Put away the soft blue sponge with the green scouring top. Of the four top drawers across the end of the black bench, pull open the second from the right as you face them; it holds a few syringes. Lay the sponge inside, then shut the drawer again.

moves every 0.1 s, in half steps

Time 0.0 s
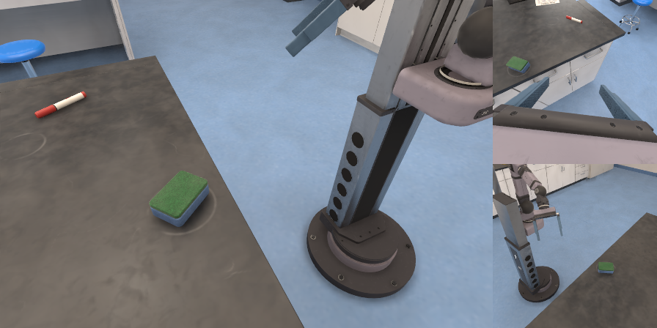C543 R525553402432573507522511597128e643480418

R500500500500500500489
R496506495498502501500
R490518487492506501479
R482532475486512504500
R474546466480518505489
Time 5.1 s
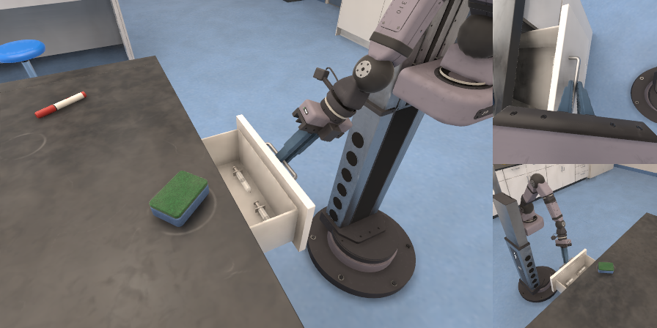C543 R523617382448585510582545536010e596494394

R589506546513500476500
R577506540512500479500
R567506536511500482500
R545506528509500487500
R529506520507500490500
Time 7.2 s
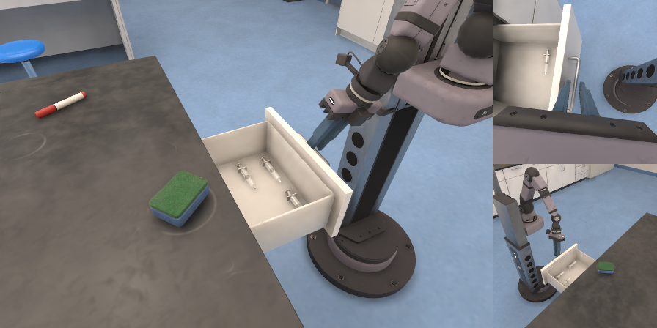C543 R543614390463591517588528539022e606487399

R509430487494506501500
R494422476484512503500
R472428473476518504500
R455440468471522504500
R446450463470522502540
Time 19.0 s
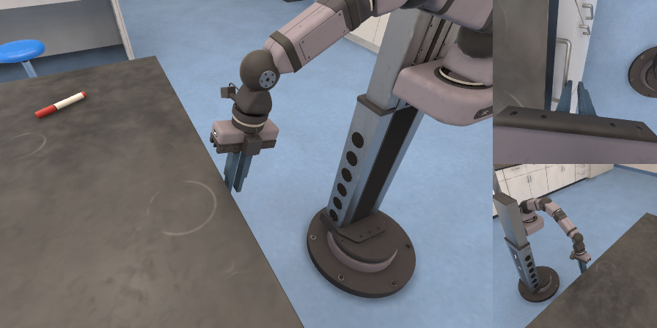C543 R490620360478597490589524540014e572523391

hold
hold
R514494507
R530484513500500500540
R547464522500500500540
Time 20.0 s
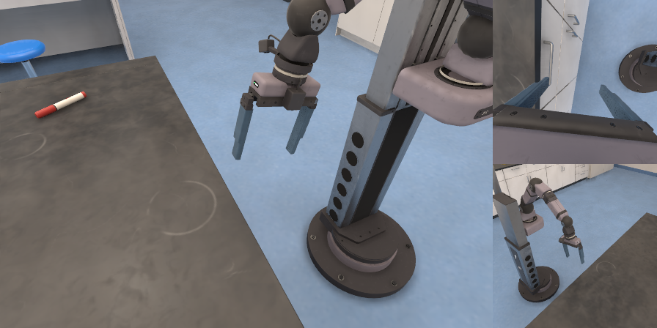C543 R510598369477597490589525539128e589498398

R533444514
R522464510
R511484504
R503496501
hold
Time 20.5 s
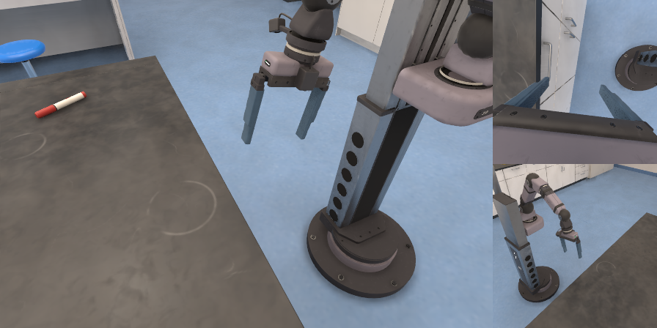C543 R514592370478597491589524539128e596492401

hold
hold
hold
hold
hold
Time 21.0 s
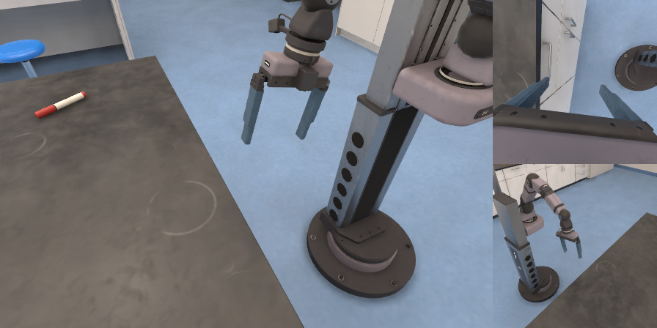C543 R514592370478597491589524539128e595492400

hold
hold
hold
hold
hold
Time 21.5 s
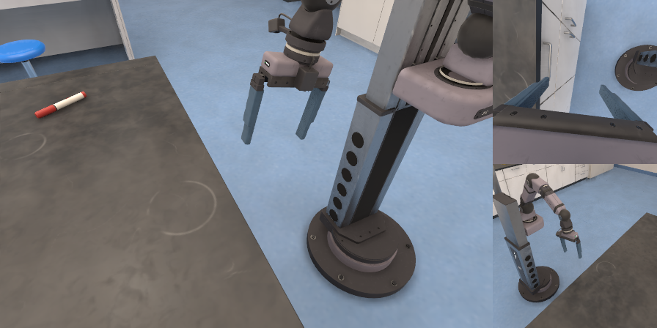C543 R514592370478597491589524539128e595492400

done
